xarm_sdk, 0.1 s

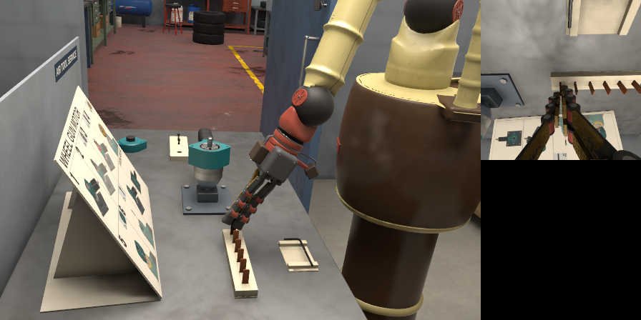R 436 390 59, 46 14 -88, -29 96 0, 2. Base. Camera 364 1201 527, 8 -92 -39, -99 -12 8
arm.set_servo_cartesian([436.0, 389.6, 58.9, 179.9, 28.7, -163.2])
arm.set_gripper_position(10)
base.move(0.0, 0.0, 0.0)

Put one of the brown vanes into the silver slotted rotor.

arm.set_servo_cartesian([436.3, 389.9, 67.9, 179.9, 28.8, -163.2])
arm.set_gripper_position(3)
base.move(-0.1, 0.0, 0.0)
